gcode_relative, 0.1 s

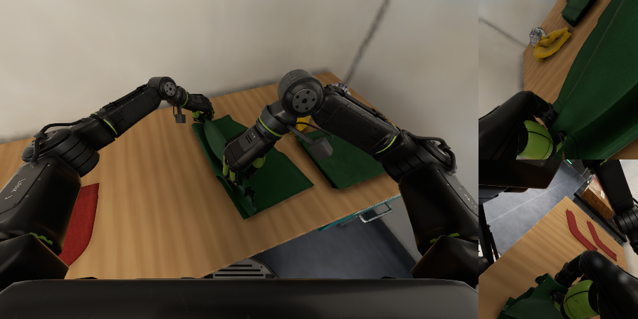R 314 -13 1007, 1 -1 -100, -39 92 -1, 0, tips 16 44 122, 20 59 125, 4 59 125, -13 54 122, -28 56 110. L 653 143 881, 22 9 -97, -40 92 -1, 0, tips 16 -44 122, 20 -60 125, 4 -58 125, -13 -54 122, -28 -56 109. Base. Head 0 54. Camera 97 0 1389, 58 0 -81, 0 -100 0

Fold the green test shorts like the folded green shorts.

T1 G91 G1 X-4.5 Y9.5 Z1.4
T2 G91 G1 X-1.2 Y2.0 Z0.3 A0.0 B0.0 C0.0 S0.3
